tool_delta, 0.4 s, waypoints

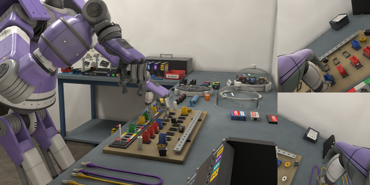R -17 166 805, 0 100 0, 82 0 -57, 19, tips 14 23 124, 15 70 126, 7 44 74, -10 40 66. L 73 322 1086, 5 100 -2, -94 5 34, 19, tips 15 -23 124, 15 -70 126, 6 -44 74, -10 -40 66. Base. Camera 384, 0 21 98, 100 0 0

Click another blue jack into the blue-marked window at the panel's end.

R500500500500500500501t500500500i500500499m500500500r500500500 L499500513500501501493t500496500i500505499m500500500r500500500 B500500500
